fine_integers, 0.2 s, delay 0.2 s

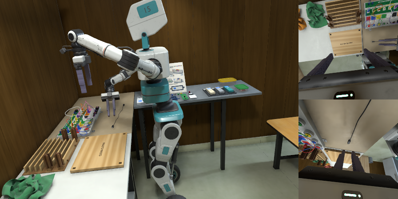R 365 70 887, -2 71 -71, -100 -4 0, 27. L 409 379 1189, 0 0 -100, 0 -100 0, 128. Base. Camera 100 1493 1481, -1 -94 -34, -99 5 -10
36531,7007,88726,-17966,17292,7429,2664,40946,37883,118905,31401,17,5,12800,0,0,0

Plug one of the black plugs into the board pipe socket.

36364,7031,84852,-17706,17494,7321,2664,40967,37897,118891,31404,17,4,12800,-9,7,0
